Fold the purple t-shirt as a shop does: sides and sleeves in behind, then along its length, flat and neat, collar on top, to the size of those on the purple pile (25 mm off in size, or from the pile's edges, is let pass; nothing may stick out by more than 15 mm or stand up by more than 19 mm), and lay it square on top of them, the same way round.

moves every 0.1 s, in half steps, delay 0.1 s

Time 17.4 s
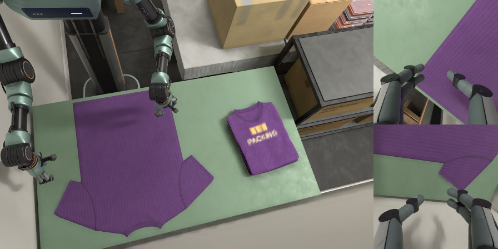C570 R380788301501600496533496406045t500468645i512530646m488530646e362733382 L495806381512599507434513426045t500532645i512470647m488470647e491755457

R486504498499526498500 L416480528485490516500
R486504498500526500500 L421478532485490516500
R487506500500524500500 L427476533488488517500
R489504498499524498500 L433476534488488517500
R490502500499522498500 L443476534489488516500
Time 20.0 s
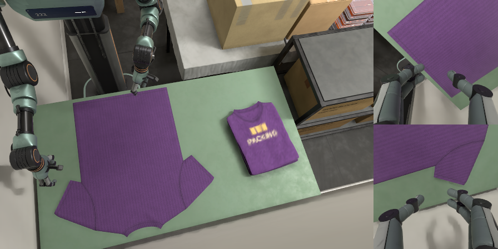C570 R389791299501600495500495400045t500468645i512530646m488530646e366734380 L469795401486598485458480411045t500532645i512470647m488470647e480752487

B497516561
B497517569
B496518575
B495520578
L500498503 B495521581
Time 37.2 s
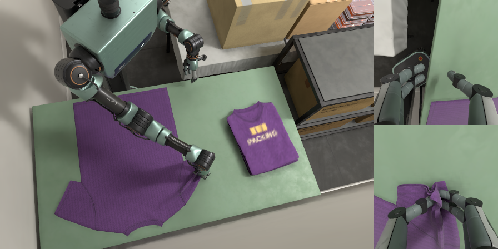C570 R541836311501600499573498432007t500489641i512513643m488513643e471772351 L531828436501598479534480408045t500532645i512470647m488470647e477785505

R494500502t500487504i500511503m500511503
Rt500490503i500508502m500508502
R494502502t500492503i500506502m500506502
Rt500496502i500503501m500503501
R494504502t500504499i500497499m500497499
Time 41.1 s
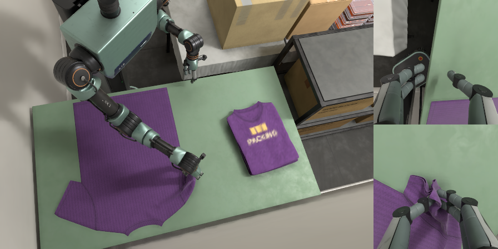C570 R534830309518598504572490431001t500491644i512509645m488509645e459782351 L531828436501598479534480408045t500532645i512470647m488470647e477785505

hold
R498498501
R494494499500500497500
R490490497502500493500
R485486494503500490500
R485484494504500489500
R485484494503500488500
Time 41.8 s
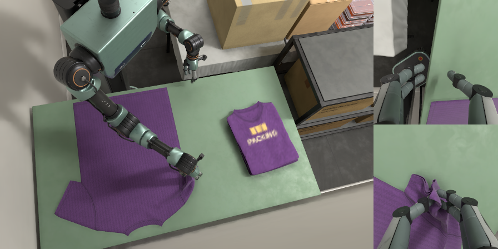C570 R533828308523597505571487431001t500491644i512509645m488509645e455784350 L531828436501598479534480408045t500532645i512470647m488470647e477785505

R484484495503500488500
R484484495503500490500
R485484494503500490500
R485484494504500489500
R485484494503500488500
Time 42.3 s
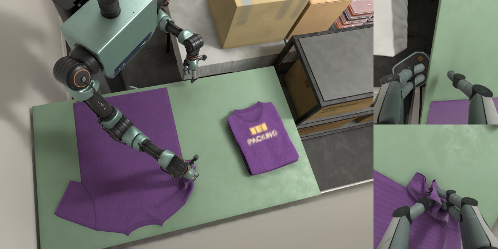C570 R529824307532594507570482431001t500491644i512509645m488509645e447786348 L531828436501598479534480408045t500532645i512470647m488470647e477785505

R484486495503500488500
R484484495503500488500
R489486496503500490500
R494492499
hold
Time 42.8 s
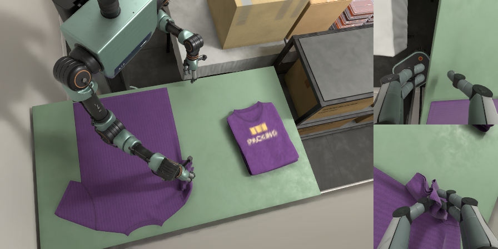C570 R526821305541591510568477430001t500491644i512509645m488509645e440787345 L531828436501598479534480408045t500532645i512470647m488470647e477785505

hold
hold
hold
R501498502 B500499500
R505498504 B499498499
R512498506 B497496498
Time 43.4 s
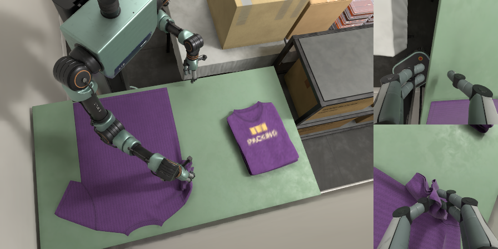C570 R527821305541591510568477430001t500491644i512509645m488509645e441787345 L531828436501598479534480408045t500532645i512470647m488470647e477785505

R513498508500498500500 B496495497
R517498510 B495494496
R522498513500498500500 B495492496
R528498514 B494491496
R531498514500498500500 B493490495
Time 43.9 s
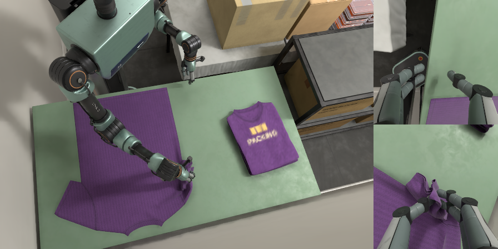C570 R527821305541591510568477430001t500491644i512509645m488509645e441786346 L527828434501598479533480408045t500532645i512470647m488470647e474785503

R532498516 B492489494
R533496517499498498500 B492488493
R539496518499498498500 B491488493
R542498519500496500500 B491487493
R543498520 B490487493
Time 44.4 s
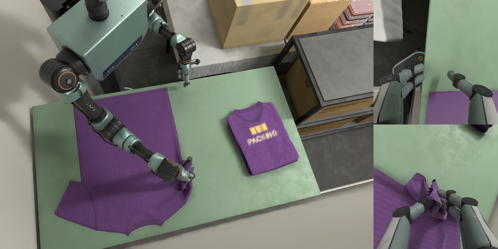C570 R527821305541591510567477430001t500491644i512509645m488509645e441784347 L521828430500598479531480407045t500532645i512470647m488470647e469785500

R540498520500498500500 B490486493
R541498521499498498500 B490486493
R541496521499496498500 B491486493
R542498519 B491487493
R542498519500498500500 B491487493
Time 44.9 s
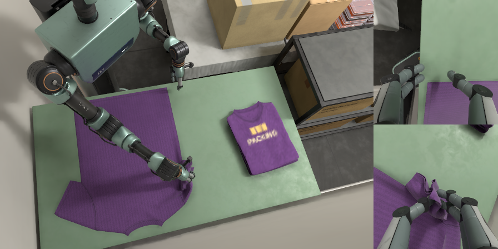C570 R527821305541591510568477430001t500491644i512509645m488509645e439779346 L512828424500598479528480406045t500532645i512470647m488470647e461785496

R537498519500498500500 B491488493
R535496519 B492489493
R533498517500498500500 B492489494
R531498514 B493490495
R524498512500498500500 B494491496
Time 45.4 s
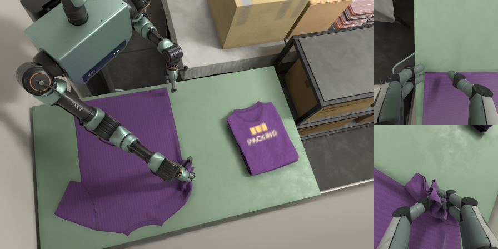C570 R527821305541591510568477430001t500491644i512509645m488509645e438773344 L505828420499598479526480405045t500532645i512470647m488470647e456785493

R520498510499498498500 B495493496
R517498510 B496494496
R513496508 B497495497
R509498506 B498496498
hold
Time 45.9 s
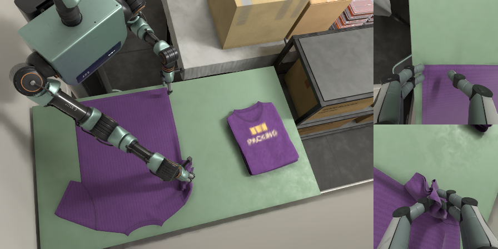C570 R526821305541591510567477430001t500491644i512509645m488509645e436771343 L501828418499598479525480405045t500532645i512470647m488470647e454785492

R498498501
hold
hold
hold
hold
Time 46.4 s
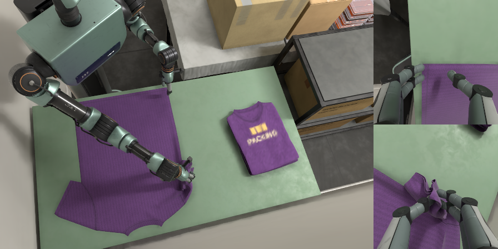C570 R527821305541591509567477430001t500491644i512509645m488509645e436771343 L501828418499598479525480405045t500532645i512470647m488470647e453785492

L494504492507494502500t500504500i500496500m500496500
L492510483513490508500t500505500i500495500m500495500
L490510477517488510500
L491510479517486510500
L490512480517486510500
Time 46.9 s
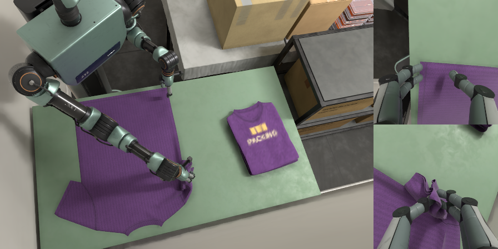C570 R527821305541591509567477430001t500491644i512509645m488509645e436771343 L499830415496599487531489406052t500536645i512466647m488466647e447790478

L490512483517488510500
L493510490512492506500
L498508497
L498510501
L498512501
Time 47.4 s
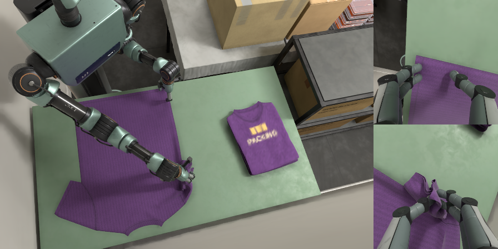C570 R526821304541591509567477430001t500491644i512509645m488509645e436771343 L498833412490599498540502408054t500536645i512465647m488465647e443792462

L498512501
L498508501i500501500m500501500
L499506498t500496499i500504499m500504499
L500504497t500490499i500508499m500508499
L500504497t500482496i500514498m500514497
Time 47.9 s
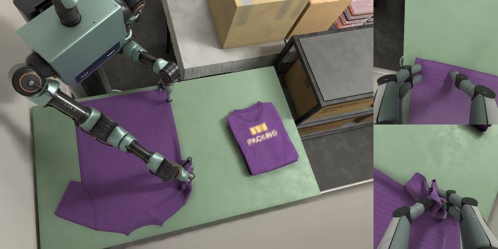C570 R526821305541591509567477430001t500491644i512509645m488509645e436771343 L498835412490599498540502408051t500535645i512466646m488467646e443792462

L500504497t500474492i500520495m500520495
Lt500477493i500519496m500518496
L500502497t500487497i500513498m500511498
L500498497t500499502i500505501m500504501
L499498496t500503504i500500502m500500502
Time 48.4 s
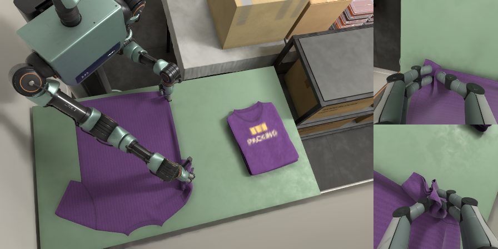C570 R526821305541591509567477430001t500491644i512509645m488509645e436771343 L498836411490599498540502408005t500509638i512487642m488487642e443793461

L499498496t500506503i500497502m500497502
Lt500509504i500494503m500493503
L500500497t500511504i500491503m500491503
L500500497t500508504i500494503m500495502
L500502497t500507503i500494503
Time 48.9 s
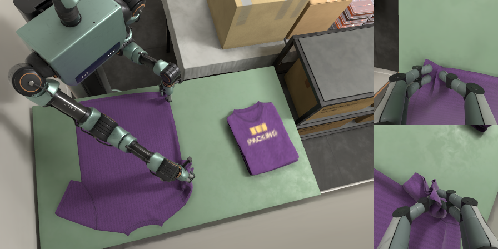C570 R526821305541591509567477430001t500491644i512509645m488509645e436771343 L498835410490599498539502408017t500517643i512483645m488481646e443793460

Lt500505502i500496502
L499504498t500497499i500502500m500504499
L500504497t500490496i500507498m500509497
Lt500487495i500510497m500511496
hold
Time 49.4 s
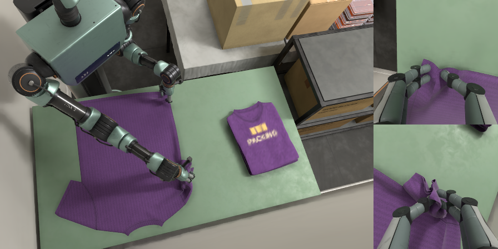C570 R526821305541591509567477430001t500491644i512509645m488509645e436771343 L499835409490599498539502408012t500514643i512485645m488485645e444793459

Lt500495499i500504499m500504499
Lt500501502i500500501m500500501
Lt500504503i500498502m500498502
Lt500504503i500497502m500498502
Lt500504502i500497502m500498502
hold
Li500497502
Lt500503502m500499501
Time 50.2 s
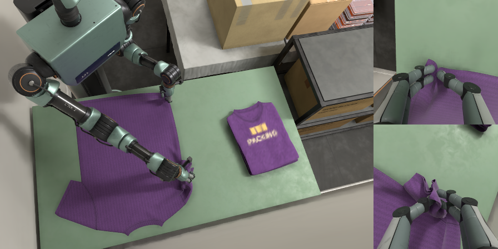C570 R526821305541591509567477430001t500491644i512509645m488509645e436771343 L499835409490599498539502408006t500512644i512490645m488488646e444793459

Li500497502
L497502502t500505502i500495502m500496501
L496504505t500508501i500491501m500493500
L496504505t500511501i500489501m500490500
L496504505t500509501i500490502m500493500
L496504505t500512501i500487502m500490500
L496504505t500512501i500487502m500492500
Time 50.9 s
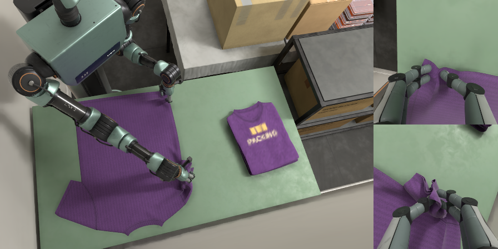C570 R526821305541591509567477430001t500491644i512509645m488509645e436771343 L499835409490599497539501408021t500519644i512483645m488480646e443793460

L496504505t500513501i500485502
L496504505t500513501i500485502m500495501
L496504505i500486502
L496506505t500508501
Lt500507501i500491502m500501500
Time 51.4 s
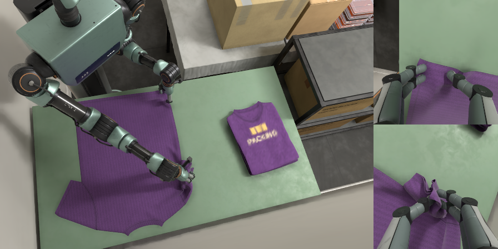C570 R526821304541591509567477430001t500491644i512509645m488509645e436771343 L498835410490600497539501408042t500532645i512473646m488472647e443793461

Lt500498500i500500501m500503499
Lt500493499i500504500m500506499
Lt500489498i500506499m500508498
Lm500506499
L498504501t500496500i500503500
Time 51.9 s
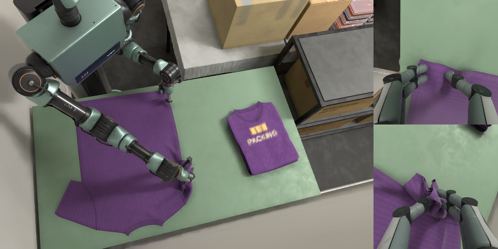C570 R526821305541591509567477430001t500491644i512509645m488509645e436771343 L498836410490600498540502408028t500524643i512478645m488479645e443793461

hold
Lt500501502m500500501
Li500500501
L500504500t500503501i500498501m500498501
Lt500503501i500497502m500497501
L500506497m500496500
Lt500501501i500498501m500500501
L500506497t500498500i500501500m500504499
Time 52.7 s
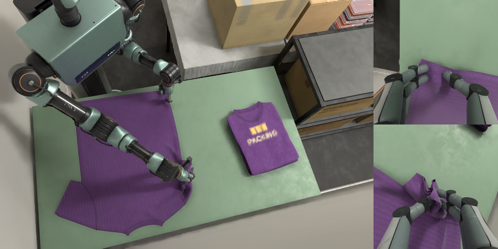C570 R526821305541591509567477430001t500491644i512509645m488509645e436771343 L498835410490600498540502408029t500523644i512478646m488477646e443793461

L500508497t500494499i500504500m500507499
Lt500492498i500506499m500508498
Lt500494499
Lt500498500i500502501m500503500
Lt500501501
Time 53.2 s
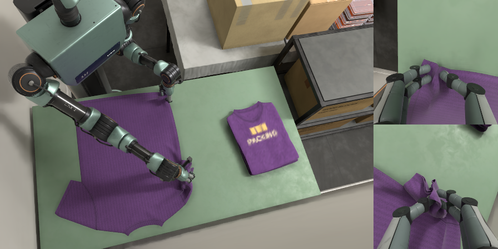C570 R526821305541591509567477430001t500491644i512509645m488509645e436771343 L499836410490600498540502408015t500516643i512483644m488485645e444793460

Lt500503502m500499501
hold
Li500498502
L499506498t500504502m500498501
L500508497m500497501
Lt500504502i500498502m500496501
L500510497t500504502
L499510498t500505503i500498503m500497501
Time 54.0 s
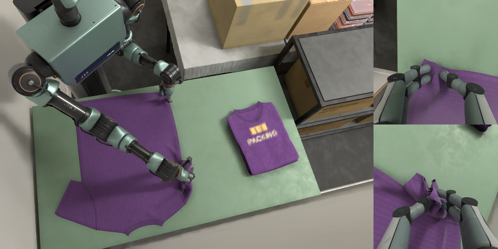C570 R526821305541591509567477430001t500491644i512509645m488509645e436771343 L499835409490600498540502408017t500517644i512482645m488482646e444793459

hold
Lt500506503
Lt500506502
Lt500507502
Lm500500499
Lt500497501i500504501m500506500
L499508498t500495500i500505500
L497506500t500495500i500501500m500505500
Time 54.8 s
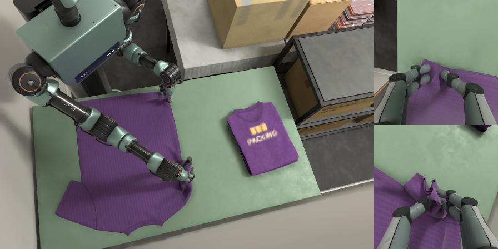C570 R526821305541591509567477430001t500491644i512509645m488509645e436771343 L499835409491600498540502408015t500516646i512484647m488484647e444793459

Lt500494500i500498500m500506500
L497506502t500495500m500506500
Lt500495500
Lt500495500m500506500
Lt500495500m500506499
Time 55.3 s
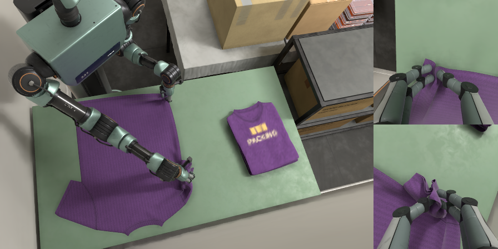C570 R526821304541591509567477430001t500491644i512509645m488509645e436771343 L499835409490600497539501408004t500509645i512484646m488490647e444793459

Lm500507499
Lt500501500m500507499
Lt500501500m500507499
Lt500497499i500501500m500504498
Lt500493497i500503499m500505497
Lt500492497m500506497
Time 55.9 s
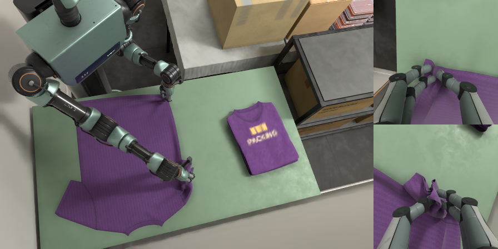C570 R526821305541591509567477430001t500491644i512509645m488509645e436771343 L499835409490599497539501408002t500508646i512484646m488493648e444793459

Li500503499
hold
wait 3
L497502502500500500500i500501500
L497498502498500501500
L497496502
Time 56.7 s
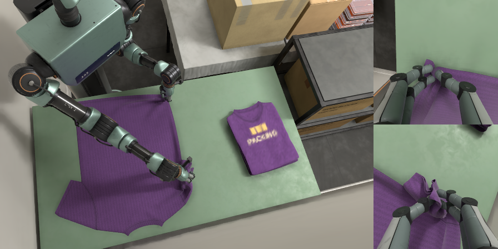C570 R526821305541591509567477430001t500491644i512509645m488509645e436771343 L499835409490599497539501408000t500507645i512486645m488493647e444793459

L498492501498500501500
L497490500
L496490498498500501500
R496496501500502500500 L493492498496500501500
R491492502500504500500 L492492499494502502500
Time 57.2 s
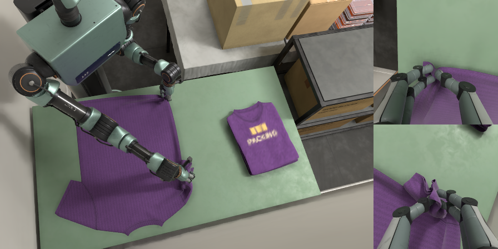C570 R526821305541591509567477430001t500491644i512509645m488509645e436771343 L498833408489599495539500408000t500506645i512487645m488493647e444793460

R488490501500506500500 L490490500491502502500
R487490502502506499500 L489488498491502502500
R487488502503506500500 L486488498491502502500
R486488501503506500500 L485486496490502503500
R486488501500508500500 L485486496490502503500
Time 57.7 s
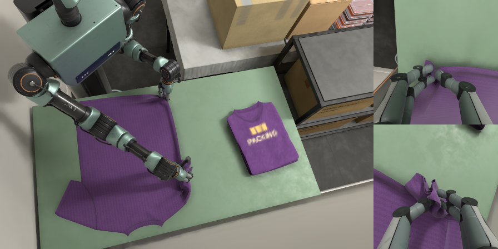C570 R524818305542591508563478426001t500491644i512509645m488509645e434773345 L496831408487598488538494408000t500506645i512487645m488493647e444792464

R486490501500508500500 L485488496490502503500
R487488502501506502500 L485488496490502503500
R487490502501506502500 L486488498491502502500
R488492501502506499500 L489490498494502502500
R491494502502504499500 L490492497494502502500
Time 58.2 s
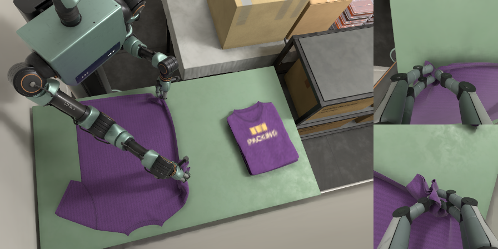C570 R521816305541591506559479422001t500491644i512509645m488509645e433775347 L492828407485597481536487408000t500506645i512487645m488493647e443792468

R494494499
hold
hold
hold
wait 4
B498501495
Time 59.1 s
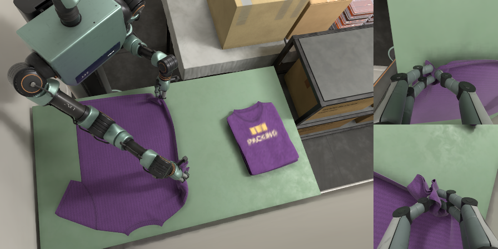C570 R520815305542591506558479421001t500491644i512509645m488509645e432776347 L491827406484596478536485408000t500506645i512487645m488493647e443791469

B491503481
L497498502 B483505463
B476508448
B472510439
B470511435
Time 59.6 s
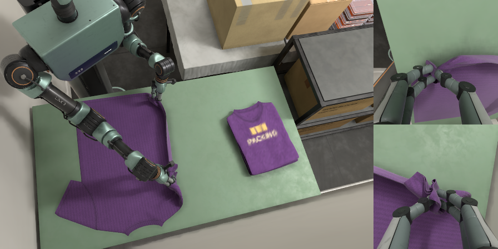C570 R498815299543591500546479414001t500491644i512509645m488509645e417776354 L484827403481596481522485404000t500506645i512487645m488493647e445791473

B472510437
B477508448
B483506462
B491503479
hold
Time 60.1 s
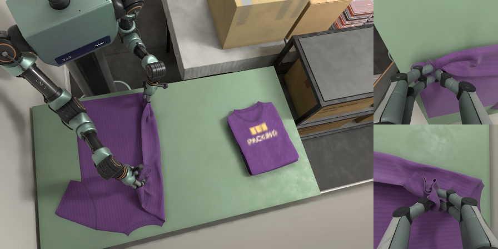C570 R471815297542590493531479407001t500491644i512509645m488509645e400776363 L474827402478596484506485401000t500506645i512487645m488493647e448791476

R500500500
hold
hold
hold
hold
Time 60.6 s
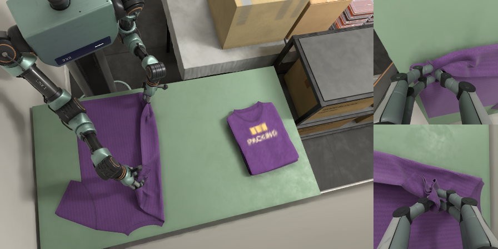C570 R471816296542591493531479407001t500491644i512509645m488509645e400776363 L475827401478596484506485401000t500506645i512487645m488493647e448791476

hold
hold
hold
hold
hold
R501498502502502496500
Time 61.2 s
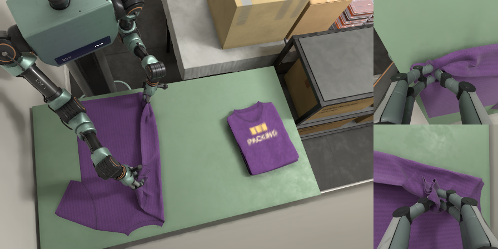C570 R471815296542591493531479407001t500491644i512509645m488509645e400776363 L475827401478596484506485401000t500506645i512487645m488493647e448791476

R506500501507504492500 L496500501
R507500500507506490500 L496500501501498502500
R510498500508506487500 L496502501
R511500502511508484500 L496502501500498503500
R511500502511508484500 L493502500
